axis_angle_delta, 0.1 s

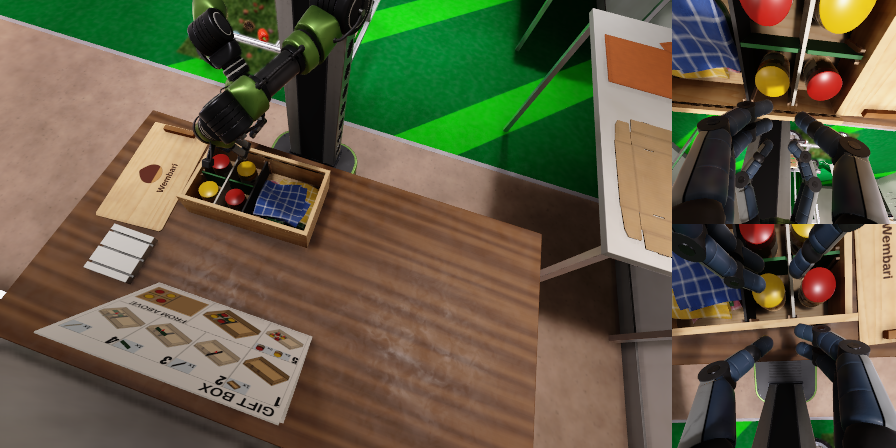R 379 -22 139, 34 2 -94, 6 -100 0, 24, tips 0 -21 145, 12 20 147, -12 20 147. L 455 -17 143, -31 -2 -95, 6 -100 0, 23, tips 0 21 145, 12 -20 147, -12 -20 147. Base. Camera 859 366 813, -41 -8 -91, -34 94 7

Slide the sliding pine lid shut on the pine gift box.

right position: 0.3 0.1 -0.1; rotation: -0.04 0.97 0.26 0.1; gripper: 2.3; thumb: 0.0 0.0 0.0; index: 0.0 0.0 0.0; middle: 0.0 0.0 0.0
left position: 0.3 0.1 -0.1; rotation: -0.19 0.93 0.32 0.1; gripper: 2.4; thumb: 0.0 0.0 0.0; index: 0.0 0.0 0.0; middle: 0.0 0.0 0.0
base: -2.8 -2.9 0.1
